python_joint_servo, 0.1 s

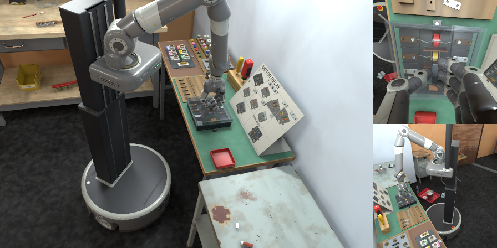R joints -25 49 18 119 -54 21 36, 395 289 89, 1 0 -100, 74 67 0, 7, tips 0 -16 175, 30 13 178, 0 14 178, -30 12 178. Torso joints 921. Base. Camera 702 -803 1081, -26 65 -72, 89 45 9
arm.servo_j([-0.431, 0.860, 0.311, 2.083, -0.934, 0.373, 0.625])
arm.gripper.move(0.007)
arm.move_thumb(0.000, -0.016, 0.175)
arm.move_index(0.030, 0.013, 0.178)
arm.move_middle(0.000, 0.014, 0.178)
arm.move_ring(-0.030, 0.012, 0.178)
torso.move(0.921)
base.move(0.000, 0.000, 0.000)

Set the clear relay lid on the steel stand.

arm.servo_j([-0.412, 0.841, 0.332, 2.090, -0.924, 0.395, 0.602])
arm.gripper.move(0.000)
arm.move_thumb(0.000, 0.021, 0.152)
arm.move_index(0.030, -0.009, 0.168)
arm.move_middle(0.000, -0.009, 0.168)
arm.move_ring(-0.030, -0.010, 0.167)
